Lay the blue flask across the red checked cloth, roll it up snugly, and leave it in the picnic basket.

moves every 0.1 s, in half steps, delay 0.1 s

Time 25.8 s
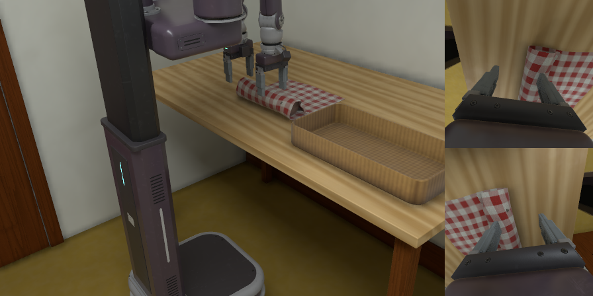C528 R529641603500600500418500443080e521515592 L502642638500600500582500557080e497514636

hold
hold
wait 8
R487502491e488504490 L487502491e514502497
R476506483e481508485 L476506483e514506493
R473516482e484516490 L475516481e514518493
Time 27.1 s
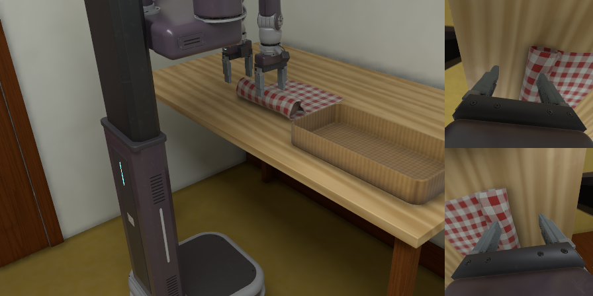C528 R526642602500600500418500443080e519516591 L500642636500600500582500557080e499515635

R479526486 L482526487
R497528499 L500528500
R521524514 L521524514
R538514528 L538514528
R548506534 L551504535
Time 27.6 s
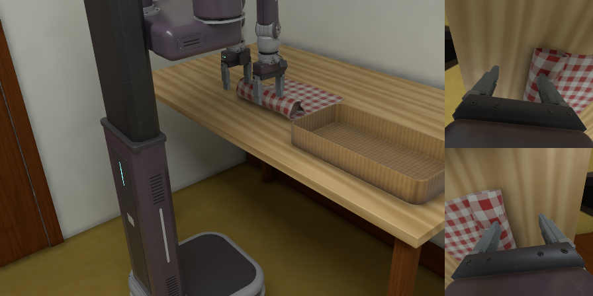C528 R529647604500600500418500443080e521522592 L502648638500600500582500557080e502520637

R554506538 L554506538
R556508537 L557506539
R556510537 L557506539
R555510535 L556506537e521512523
R553508534 L555502535
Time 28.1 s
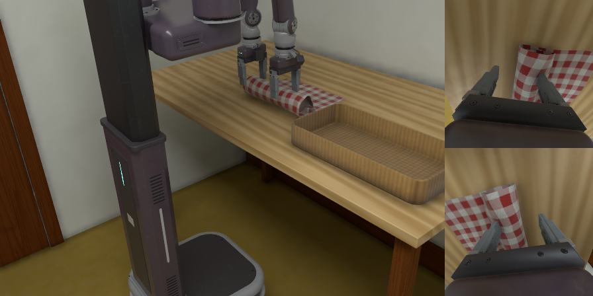C528 R544648614501600501418501443080e528526593 L518649648500600500582500557080e504523643

R554502536 L556498537
R554496538 L554496536
R554496536 L552496537
R557496539 L557496539
R555496539 L557498539
